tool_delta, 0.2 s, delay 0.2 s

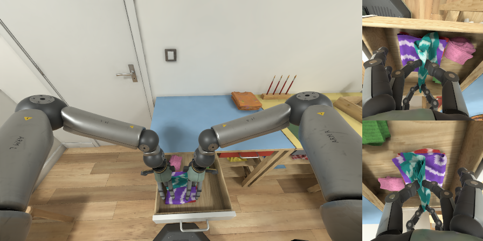R 49 633 238, -16 99 2, 2 3 -100, 0, tips 0 -13 144, 23 78 145, 0 5 146, -23 82 144. L -61 632 236, 16 99 3, -2 -2 100, 0, tips 0 10 144, 23 -77 146, 0 -6 147, -23 -78 145. Base. Camera 1414, 0 69 73, 100 0 0

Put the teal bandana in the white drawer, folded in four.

R502520506485500501500t500530482i500500500m500457465r500500500 L500479505514500499500t500471482i500500500m500543465r500500500 B500500500
